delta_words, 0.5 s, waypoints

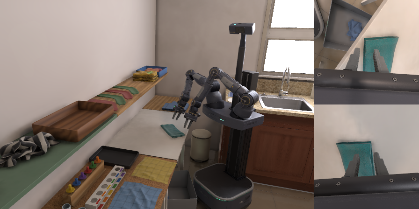R 185 855 2053, -40 91 -8, 87 40 30, 30. L 273 856 1854, -35 91 -23, -86 -41 -30, 30. Base. Camera 1670, 0 33 94, 100 -1 0

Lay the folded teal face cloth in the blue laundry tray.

R right 1 up 2 tipaway 0 L right 1 up 2 near 1 tipaway 0 B500500500
